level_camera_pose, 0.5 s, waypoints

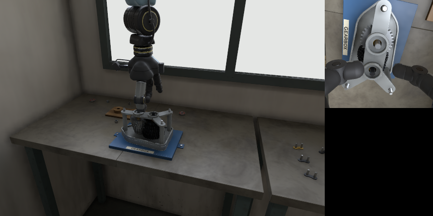R -55 320 694, 2 100 4, 16 -4 99, 40, tips 0 -33 158, 30 124 157, 0 30 160, -30 120 161. Camera 463, 0 43 90, 100 -1 0
R486580424502600504516496599040t500500500i500500500m500500500r500500500

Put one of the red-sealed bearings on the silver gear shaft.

R467581446502600507457494590038t500502499m500499500r500505496
